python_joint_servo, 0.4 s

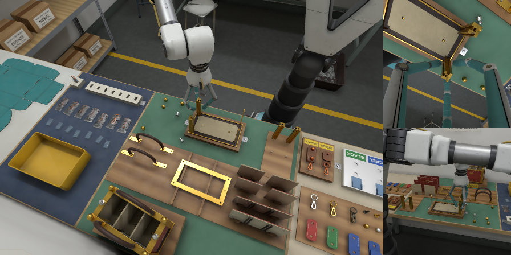R joints 70 83 -86 125 -103 78 -54, 332 -325 75, 1 -1 -100, 13 -99 1, 29, tips 0 -21 199, 18 10 199, -18 11 199. Torso joints 394. Base. Camera 773 -84 740, -44 -28 -86, -49 87 -4
arm.servo_j([1.218, 1.445, -1.495, 2.185, -1.802, 1.362, -0.936])
arm.gripper.move(0.029)
arm.move_thumb(0.000, -0.021, 0.199)
arm.move_index(0.018, 0.010, 0.199)
arm.move_middle(-0.018, 0.011, 0.199)
torso.move(0.394)
base.move(0.000, 0.000, 0.000)

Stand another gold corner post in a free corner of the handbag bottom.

arm.servo_j([1.270, 1.468, -1.440, 2.213, -1.729, 1.443, -0.973])
arm.gripper.move(0.030)
arm.move_thumb(0.000, -0.020, 0.199)
